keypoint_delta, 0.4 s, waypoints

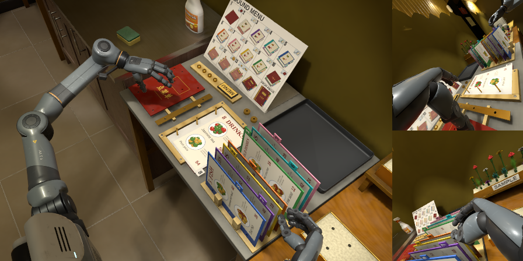R 214 786 339, -37 34 86, 91 -3 40, 8, tips 16 34 124, 25 59 125, 6 59 125, -14 60 121. L -152 898 899, 48 87 -9, -85 49 18, 96, tips 17 13 122, 29 -106 123, 6 -107 125, -18 -107 121. Base. Camera 1042, -1 79 61, 100 1 0

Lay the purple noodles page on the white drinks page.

R506556498502499501493499498t500500500i500500500m500500500r500500500 L500500500t500500500 B500500500
